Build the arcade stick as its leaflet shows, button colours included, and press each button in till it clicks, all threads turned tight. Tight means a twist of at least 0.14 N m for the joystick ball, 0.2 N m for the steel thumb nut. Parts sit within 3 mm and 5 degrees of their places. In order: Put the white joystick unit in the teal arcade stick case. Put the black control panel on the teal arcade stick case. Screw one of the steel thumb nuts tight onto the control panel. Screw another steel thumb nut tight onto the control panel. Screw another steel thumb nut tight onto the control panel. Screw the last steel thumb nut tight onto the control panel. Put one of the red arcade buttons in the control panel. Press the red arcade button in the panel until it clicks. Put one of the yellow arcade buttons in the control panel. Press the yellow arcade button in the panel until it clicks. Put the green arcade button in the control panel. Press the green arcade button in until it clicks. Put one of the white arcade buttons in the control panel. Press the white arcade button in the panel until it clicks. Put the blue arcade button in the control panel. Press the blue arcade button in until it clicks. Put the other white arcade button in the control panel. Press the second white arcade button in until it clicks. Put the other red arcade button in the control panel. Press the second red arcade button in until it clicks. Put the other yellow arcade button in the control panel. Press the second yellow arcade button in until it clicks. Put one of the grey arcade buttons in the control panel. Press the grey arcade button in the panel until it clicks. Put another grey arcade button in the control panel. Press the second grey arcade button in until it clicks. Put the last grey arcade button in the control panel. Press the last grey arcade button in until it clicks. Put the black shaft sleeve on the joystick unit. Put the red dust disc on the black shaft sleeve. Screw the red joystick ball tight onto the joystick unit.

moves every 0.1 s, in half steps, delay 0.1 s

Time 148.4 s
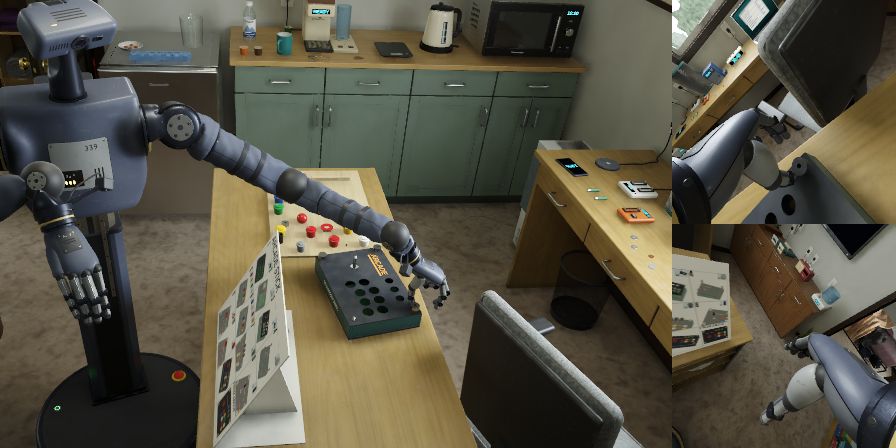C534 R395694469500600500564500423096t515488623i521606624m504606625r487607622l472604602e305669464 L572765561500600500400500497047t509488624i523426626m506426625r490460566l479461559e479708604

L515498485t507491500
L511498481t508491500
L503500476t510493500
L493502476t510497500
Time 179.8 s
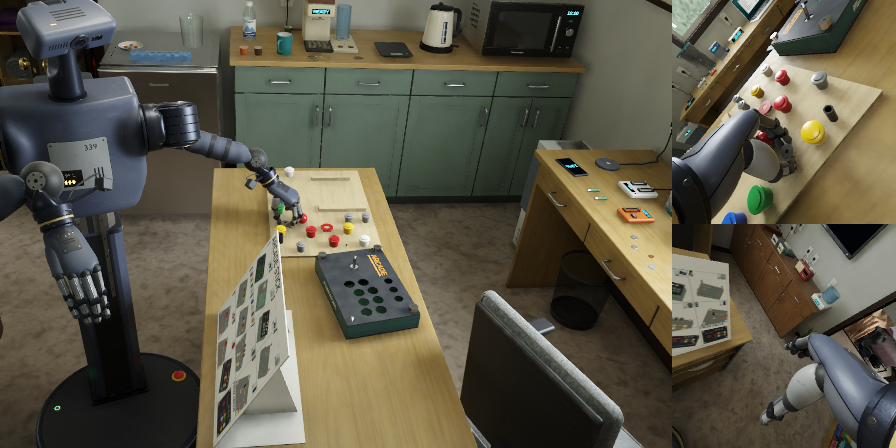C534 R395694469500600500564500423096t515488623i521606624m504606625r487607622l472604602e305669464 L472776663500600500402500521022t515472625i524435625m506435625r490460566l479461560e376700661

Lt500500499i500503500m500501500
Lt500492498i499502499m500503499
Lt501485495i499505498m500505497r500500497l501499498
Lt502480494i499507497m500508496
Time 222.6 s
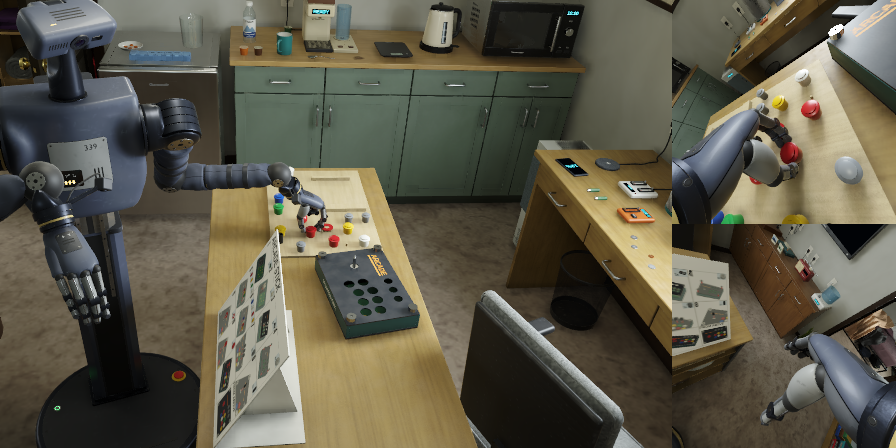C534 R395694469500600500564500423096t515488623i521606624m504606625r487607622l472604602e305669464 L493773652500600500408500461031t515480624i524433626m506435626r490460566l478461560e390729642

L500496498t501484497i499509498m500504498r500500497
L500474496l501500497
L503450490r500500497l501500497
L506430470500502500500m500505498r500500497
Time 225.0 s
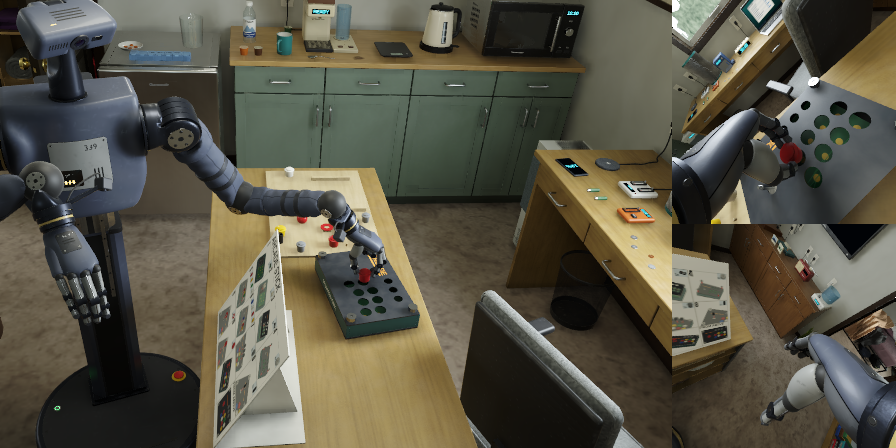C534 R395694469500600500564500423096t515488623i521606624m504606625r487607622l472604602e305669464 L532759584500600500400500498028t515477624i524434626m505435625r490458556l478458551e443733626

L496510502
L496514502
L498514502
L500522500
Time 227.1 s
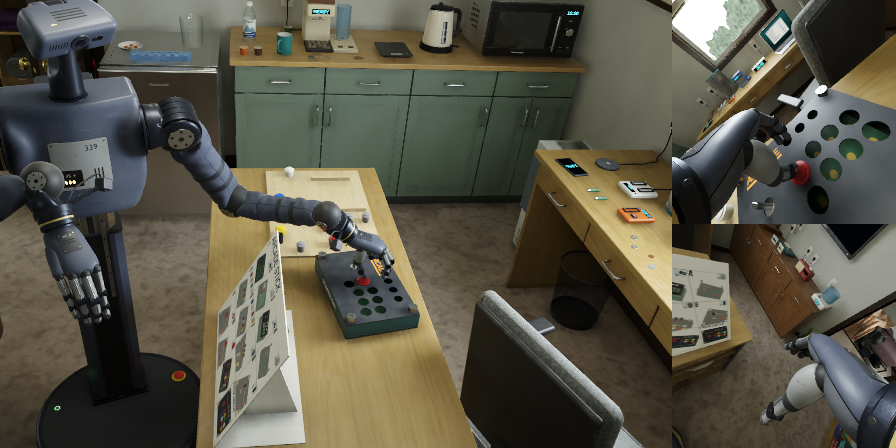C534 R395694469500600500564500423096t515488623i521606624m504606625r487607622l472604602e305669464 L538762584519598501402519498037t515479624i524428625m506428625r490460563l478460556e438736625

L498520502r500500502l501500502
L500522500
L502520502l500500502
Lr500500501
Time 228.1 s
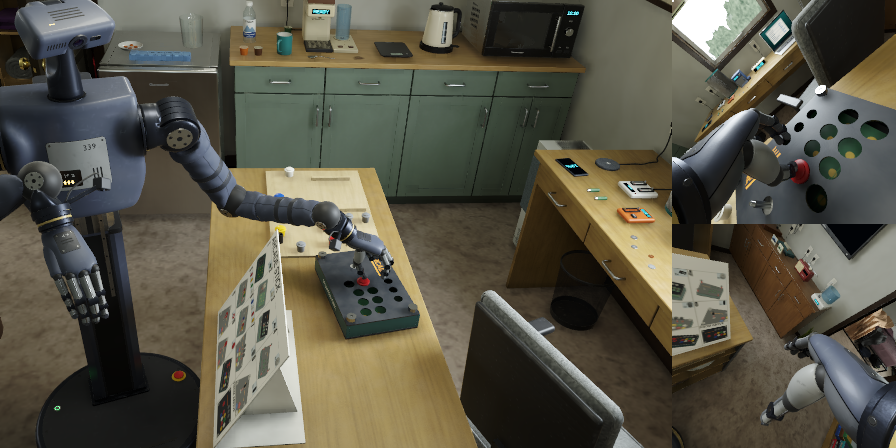C534 R394694469500600500564500423096t515488623i521606624m504606625r487607622l472604602e305669464 L537762584518598500402518498037t516479624i524427625m507427625r490460566l478460559e437736625

L455464543498482502500t499502500i500499500
L441478554498474504500t499499500
L436492560498468504500t499498500
L434504566498466506500
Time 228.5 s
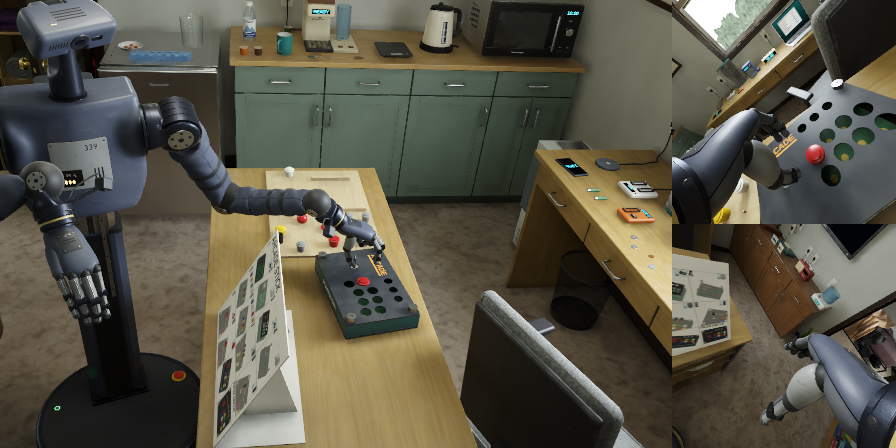C534 R395694469500600500564500423096t515488623i521606624m504606625r487607622l472604602e305669464 L529756593517599501402517486049t516486625i524422625m507422625r490460566l479461560e431737629

L430510570498466508500
L425514572498466508500e432496528
L423514573498468506500e440474560
L423512573498468506500e445456579
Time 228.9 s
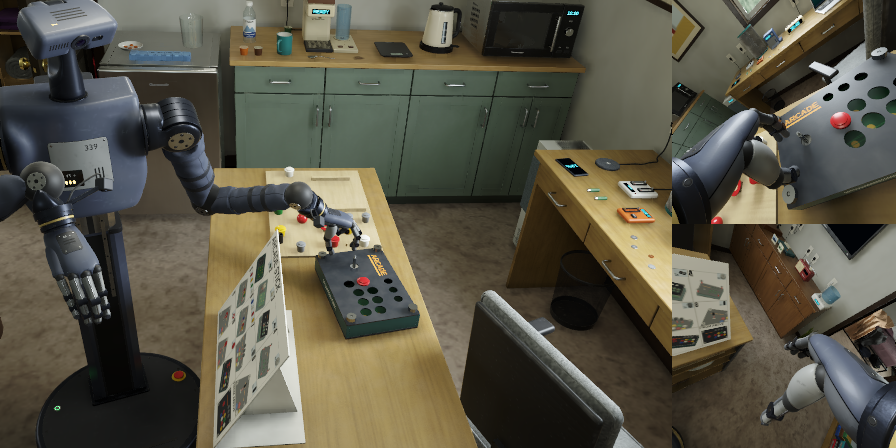C534 R395694469500600500564500423096t515488623i521606624m504606625r487607622l472604602e305669464 L514757607512599503408512462048t515485624i524422625m507422625r490460566l479461560e417738631

L425512572496468506500e449446579
L427512572496466506500e444452561
L425514572498466508500e434472528
L425512572498468508500e428484506
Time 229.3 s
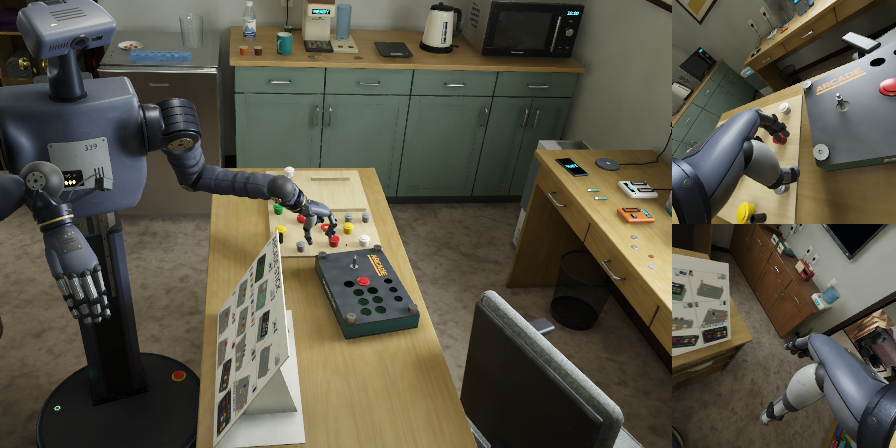C534 R395694469500600500564500423096t515488623i521606624m504606625r487607622l472604602e305669464 L498760623508600502420508441048t515485624i524422625m507422625r490460566l479461560e404728647

L426512570498468506500e426486497
L430514568498466506500e434484498
L434514564498466506500e449468517
L442516557498470506500e464452536
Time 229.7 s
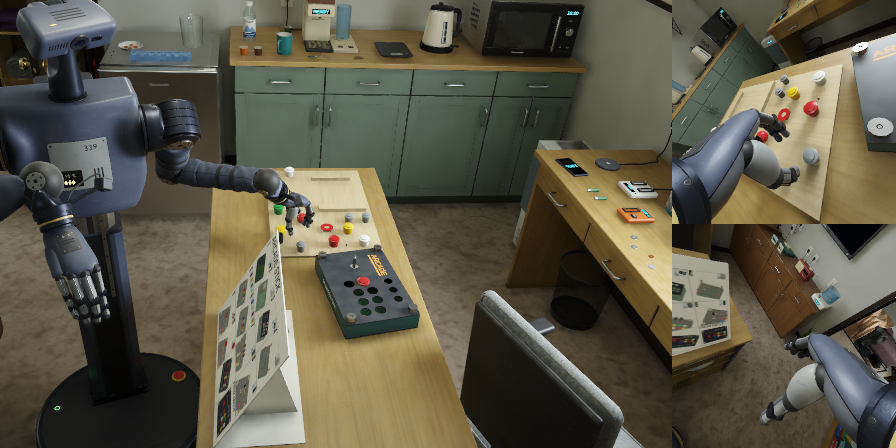C534 R395694469500600500564500423096t515488623i521606624m504606625r487607622l472604602e305669464 L482763638504600502436503423048t515485624i524422625m507422625r490460566l479461560e389725647

L451516549498476506500e475446541
L462518538498486504500e480448535
L472518526e484456527
L485512513500498500500e491474515
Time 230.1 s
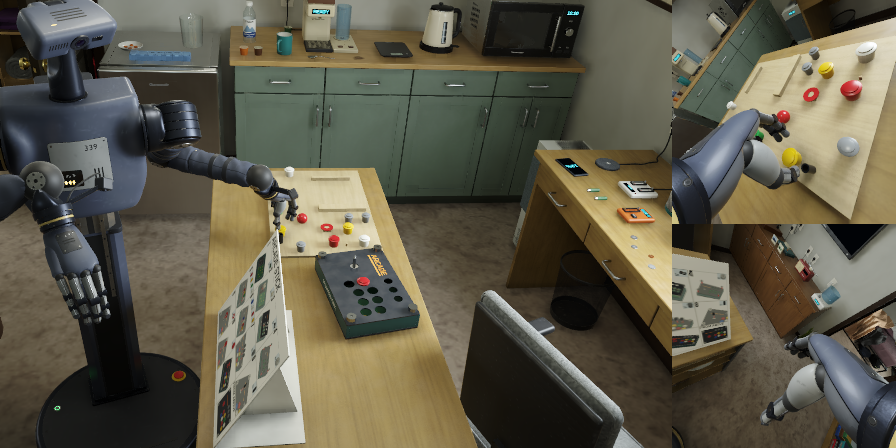C534 R395694469500600500564500423096t515488623i521606624m504606625r487607622l472604602e305669464 L471766648500600500451500413048t515485624i524422625m507422625r490460566l479461560e382714655

hold
hold
L502502500
Lt500496500i500504500m500504500
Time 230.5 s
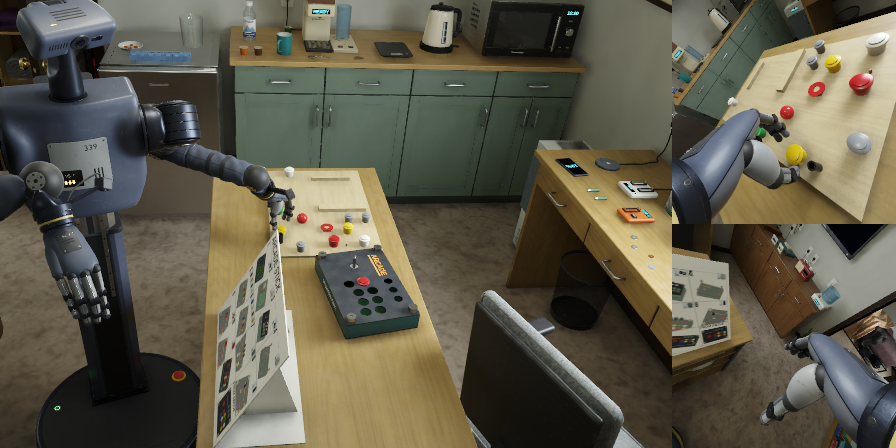C534 R395694469500600500564500423096t515488623i521606624m504606625r487607622l472604602e305669464 L469768650500600500451500413048t515485624i524422625m507422625r490460566l479461560e381711656

L500512500t500495500m500505500e504498504
L498522500i500504500m500505500e506494506
L498522500t500496500i500504500m500505500
L500518500t500496500i500504500m500505500
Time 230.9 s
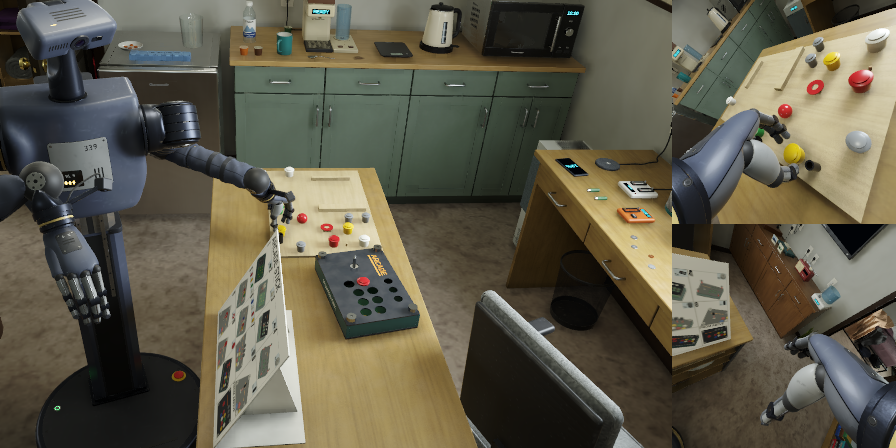C534 R395694469500600500564500423096t515488623i521606624m504606625r487607622l472604602e305669464 L469770650500600500451500413040t515481624i524426625m507426625r490460566l479461560e382710657

L500512500i500504500m500505500
L500506500t500496500i500504500m500505500
Lt499496500i500504500m500505500
Lt499500500i500504500m499500500
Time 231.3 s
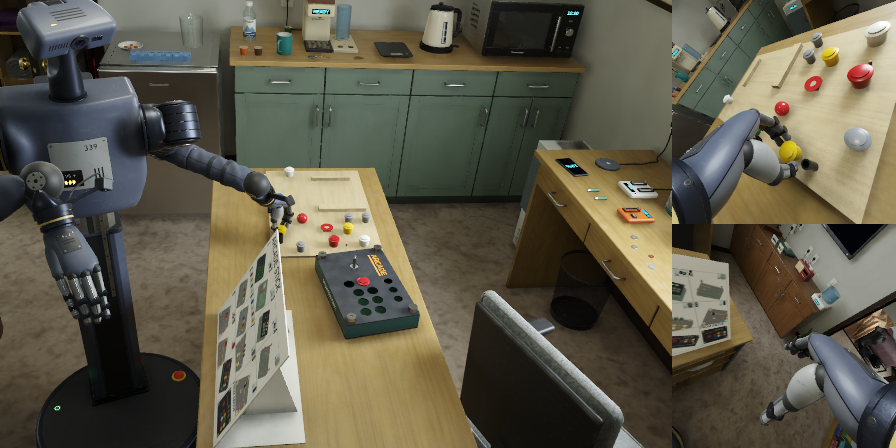C534 R395694469500600500564500423096t515488623i521606624m504606625r487607622l472604602e305669464 L470773650500600500451500413031t516477624i524431625m506432625r490460566l479461560e382711657

Lt500496499i500501500m500502499
Lt501489497i499503499m500505498r500500498l500499498
L500496500t501487497i499503499m500506498r500500497l501500497
L502474498i499504499
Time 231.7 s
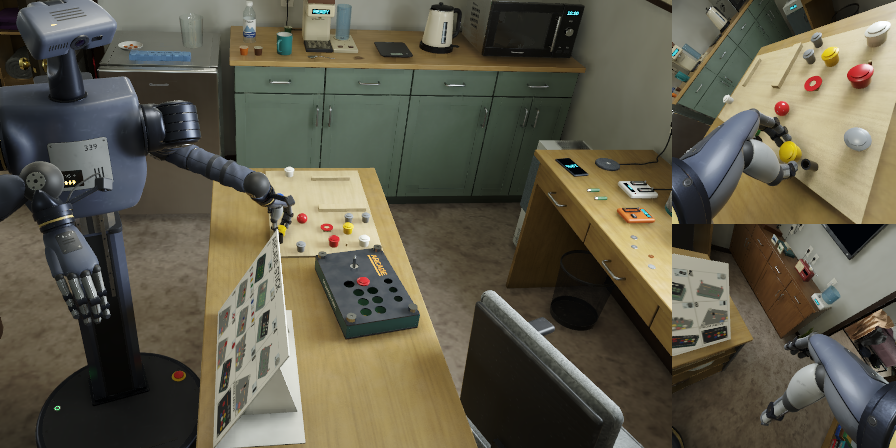C534 R395694469500600500564500423096t515488623i521606624m504606625r487607622l472604602e305669464 L470773650500600500451500413029t515476624i524432625m506432625r490460566l479461559e382711657

L506450492500502500500i499506499m500507498r500500497l501500497
L521434477500504500500t501488498r500500497
L536430462500510500500l500500498e555494521
L554444443500522502500t501487497i499506498r500500497l500500498e573498524
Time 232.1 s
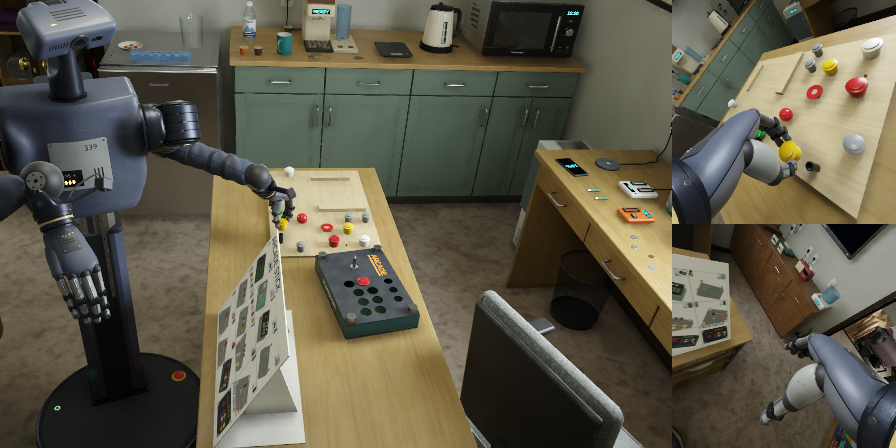C534 R395694469500600500564500423096t515488623i521606624m504606625r487607622l472604602e305669464 L471764648500600500450500413028t515476624i523432625m506433625r490460562l479461556e384710658

L564464434500532502500t501485496i499507498m499508497l500500498e583502519
L571482424500534500500t501484496r500499497l500499498e584528497
L573492420500532500500l500499498e576560467
L575498418500532500500r500499498e575564454
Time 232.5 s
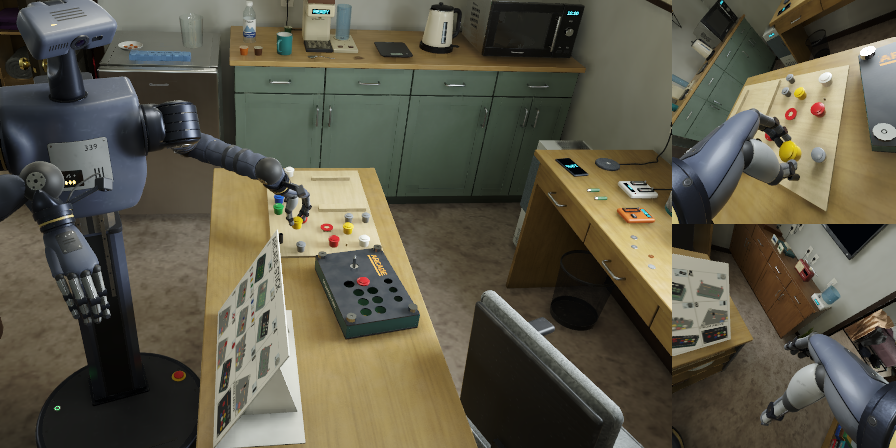C534 R395694469500600500564500423096t515488623i521606624m504606625r487607622l472604602e305669464 L484755634500600500434500425028t515475624i523432625m506433625r490460559l479461553e401712661

L575500418500532500500r500499498l500499499e584538467
L575500418500532500500e589516479
L575500420498530498500e591506480
L575500420498530498500t501484496i499508498r500499499l500499499
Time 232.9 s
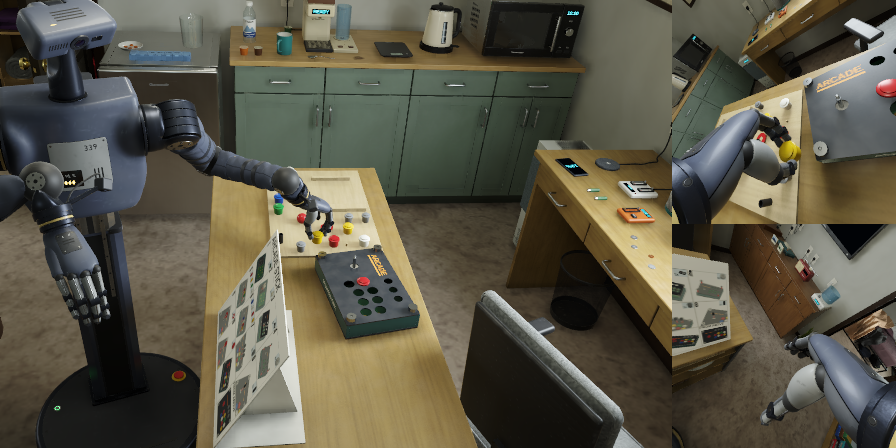C534 R395694469500600500564500423096t515488623i521606624m504606625r487607622l472604602e305669464 L500755617499600501418500442028t515475624i523432625m506433625r490459557l478459552e419721654

L575498418500532500500
L575498418500532500500
L575500418498532498500e582488467
L573502420498532498500e578482469
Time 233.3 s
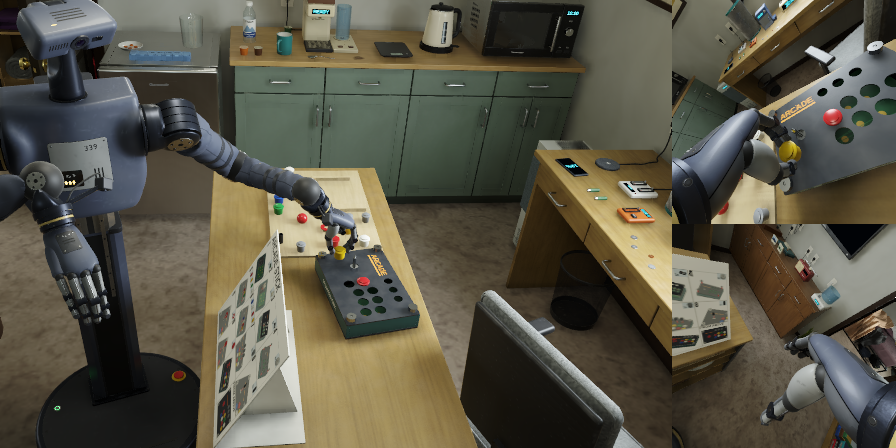C534 R395694469500600500564500423096t515488623i521606624m504606625r487607622l472604602e305669464 L516755599499600501407500462028t515475624i523432625m506433625r490458556l478458551e438721648

L573502422500534500500
L566504430500532500500
L556508439498528498500
L541518454498518498500
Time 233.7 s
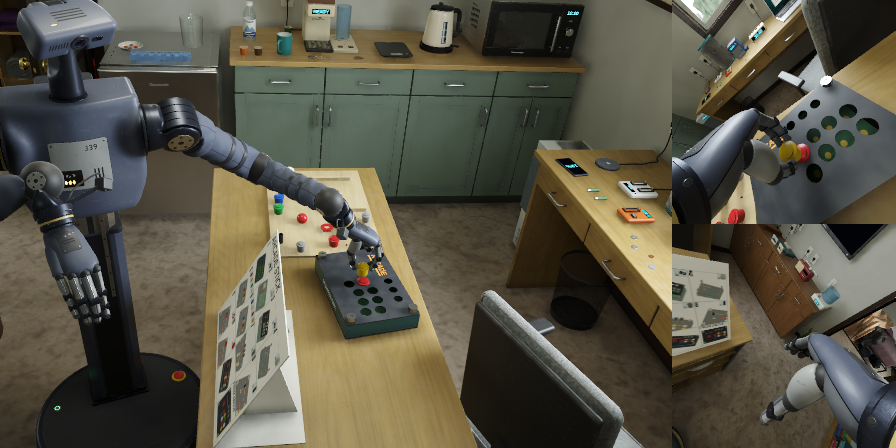C534 R395694469500600500564500423096t515488623i521606624m504606625r487607622l472604602e305669464 L532756583499600501401499486028t515475624i523432625m506433625r490458556l478458551e454717640

L526522470
L511516485
hold
L500500500
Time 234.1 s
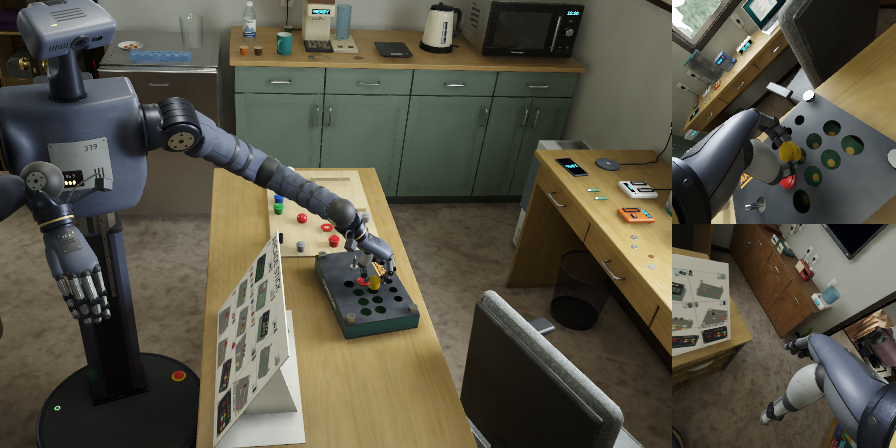C534 R395694469500600500564500423096t515488623i521606624m504606625r487607622l472604602e305669464 L538759576500600501400500494028t515475624i523432625m506433625r490458556l478458551e460716635

hold
hold
L496506500
L494512498
L496516500
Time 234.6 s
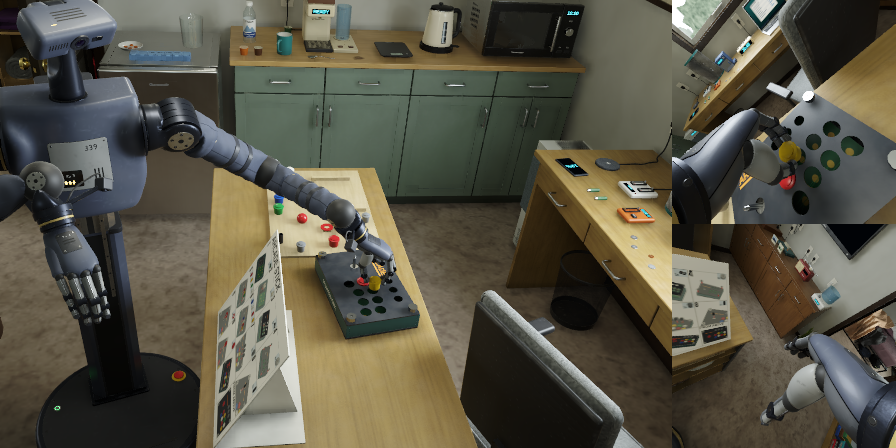C534 R395694469500600500564500423096t515488623i521606624m504606625r487607622l472604602e305669464 L538760576500600500400500493028t515475624i523432625m506433625r490458556l478458551e459717635

L498516500
L500520500
L500524500e498502498
L500518500e500498500
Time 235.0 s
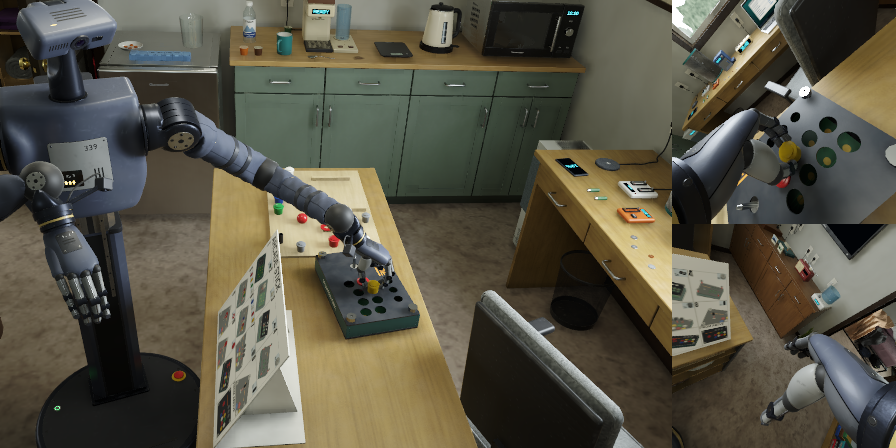C534 R395694469500600500564500423096t515488623i521606624m504606625r487607622l472604602e305669464 L537763575500600500400500493028t515475624i523432625m506433625r490458556l478458551e458718634

hold
hold
hold
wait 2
L500500500t500492498i500504499m500504499
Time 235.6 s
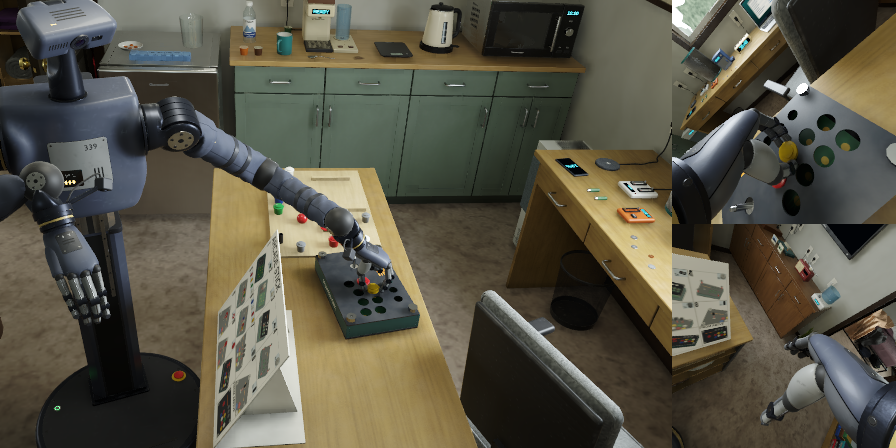C534 R395694469500600500564500423096t515488623i521606624m504606625r487607622l472604602e305669464 L537765575500600500400500493028t515475624i523432625m506433625r490458556l478458551e458718634

L500498500t499500500i500501500m500501500
Lt500502500i500498500m500498500
L500494500t500502500i500497500m500497500
L498482500500500494500t501502500i500497500
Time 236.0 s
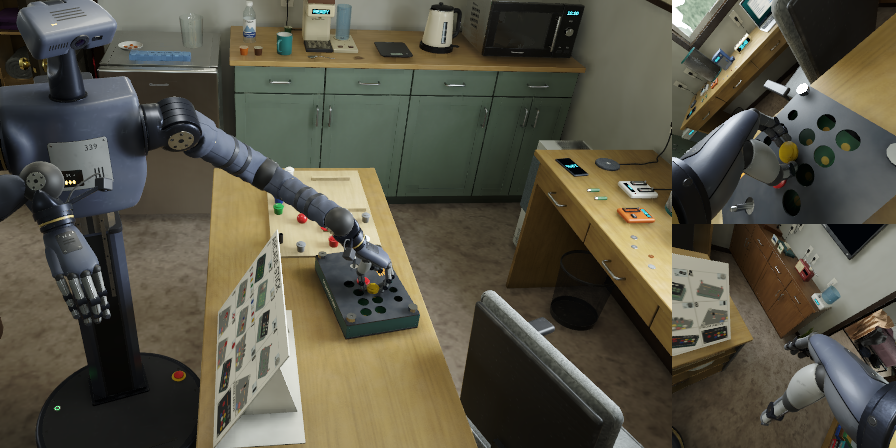C534 R395694469500600500564500423096t515488623i521606624m504606625r487607622l472604602e305669464 L537765575500600500400500493031t515477624i524431625m506432625r490458556l478458551e458718634

L500470500501500488500m500498500
L510474503501500484500t500501500m500498500r500502502l500501501
L522484503501500482500r500502506l501502505
L530496502501500482500i500499500r500501505l500501504
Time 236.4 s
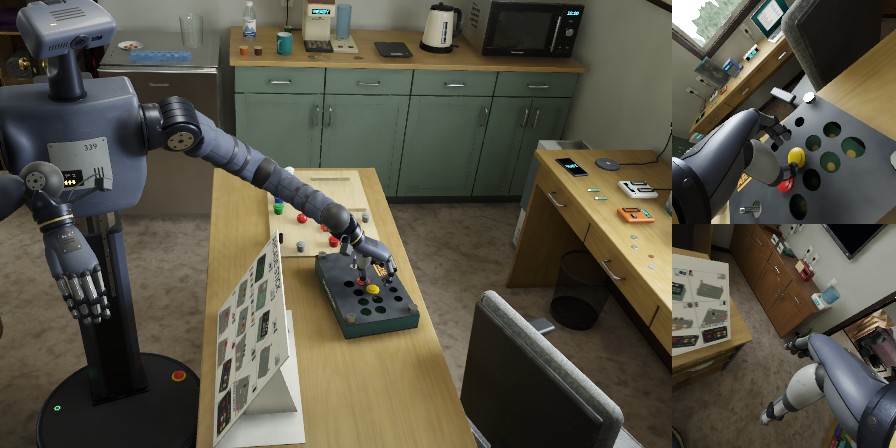C534 R395694469500600500564500423096t515488623i521606624m504606625r487607622l472604602e305669464 L539760576509600501401509493035t515479624i524429625m506429625r490459557l478459551e457718635

L528506502501500484500r500500504l501502504
L518514501501500488500m501499500r500500502l501501505
L506518502r500500502l501501504
L500518500r500500502
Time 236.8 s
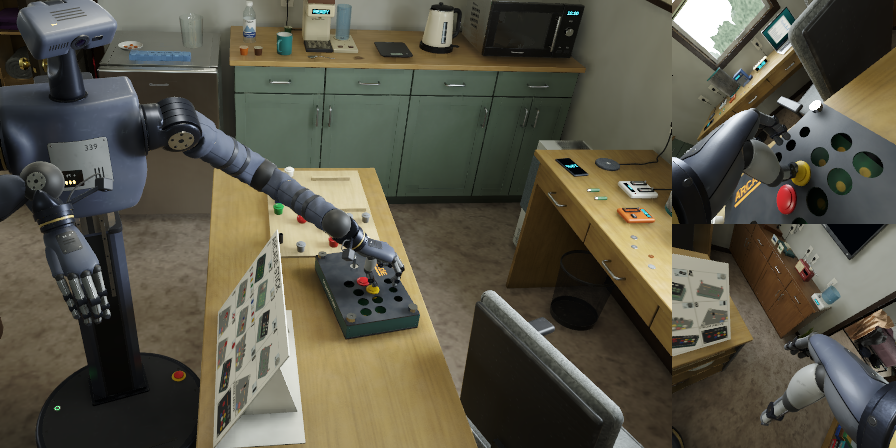C534 R395694469500600500564500423096t515488623i521606624m504606625r487607622l472604602e305669464 L545762576519598501402519494036t515479624i524428625m506428625r490460562l479461557e457719634

L498522502r500500502l500500501
Lr500500502
L502520502r500500502
hold
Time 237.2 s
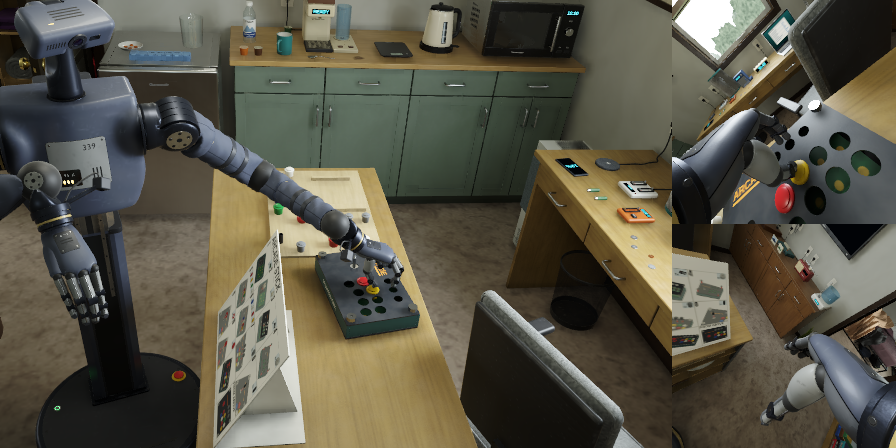C534 R394694469501600500564499423096t515488623i521606624m504606625r487607622l472604602e305669464 L544762576519598501402519494035t514477624i524428625m507427625r490460565l479461559e456720634

Lt501502501
Lt501503501
hold
L500518506t501509501i500495500m500496500
L491504517t502511501i500494500m500495500
L478492535500498500500t501512501i500495500
L458486558500488502500t499512501e461496544
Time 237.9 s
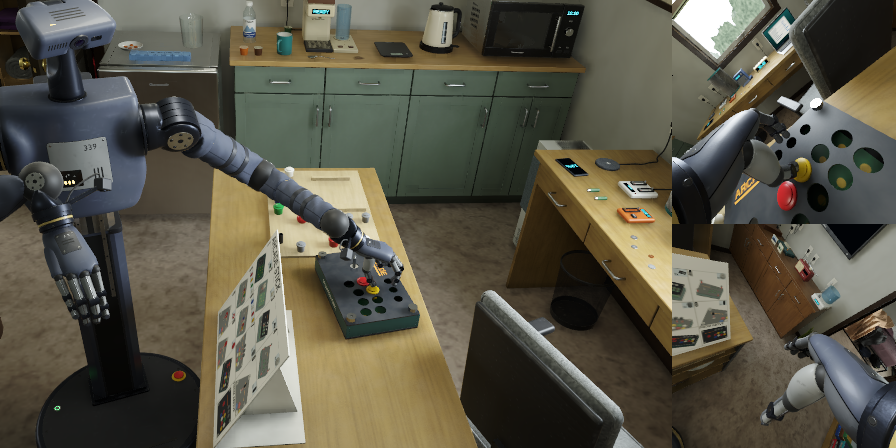C534 R395694469500600500564500423096t515488623i521606624m504606625r487607622l472604602e305669464 L543762578519598501402519494043t517481624i524423625m507424625r490460566l479461559e455719635

L441484575498478504500e447500547
L435488584498474504500t499498500e435504544
L434494588498474504500t499495500e427504544
L434500588498476506500e423502541
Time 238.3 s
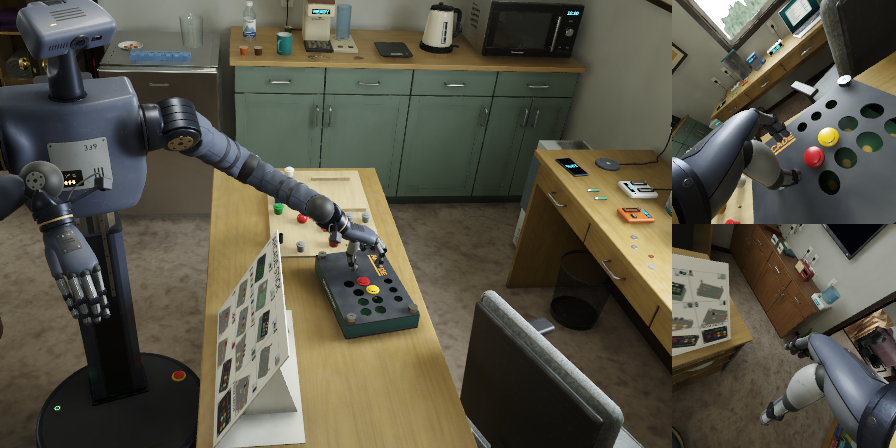C534 R395694469500600500564500423096t515488623i521606624m504606625r487607622l472604602e305669464 L531759594516599502404517478051t516488625i524422625m507422625r490460566l479461559e445720645

L434502588498478506500e421498539
L435500586498478506500e422494535
L434498588500476504500e420490531
L434500588500478504500e418488527
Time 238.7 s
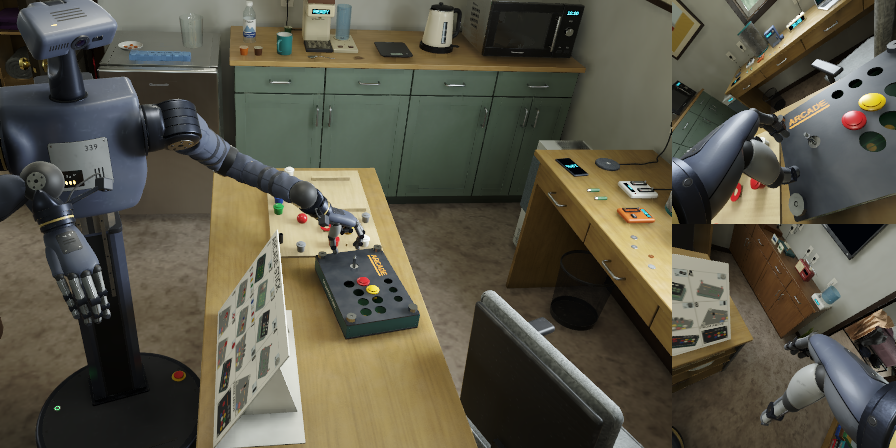C534 R395694469500600500564500423096t515488623i521606624m504606625r487607622l472604602e305669464 L517759612512599502408512462048t515485625i524422625m507422625r490460566l479461559e428719653

L435500586498478504500
L435500586498478506500e410504502
L435500586498478506500e410504495
L435502586498478504500e418490501
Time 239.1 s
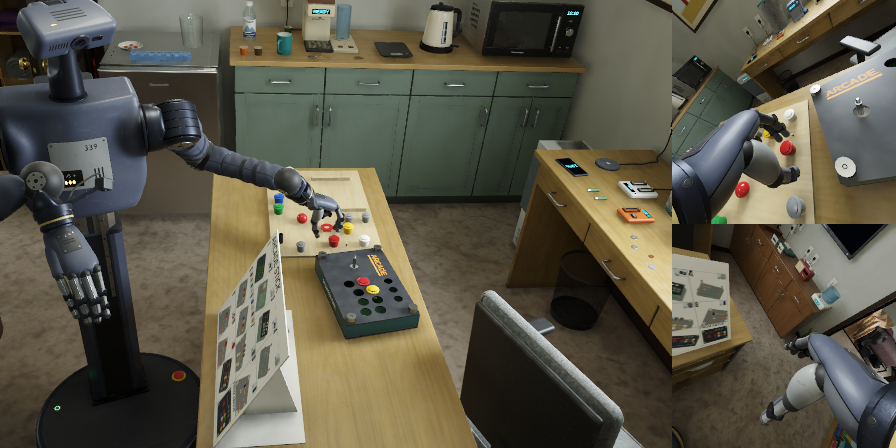C534 R395694469500600500564500423096t515488623i521606624m504606625r487607622l472604602e305669464 L503759631509600502415509448048t515485625i524422625m507422625r490460566l479461559e409718657

L434500588500478504500e423476507
L434500588498478504500e428472506
L437500586498478504500e430476500
L437500586498478504500e434480494
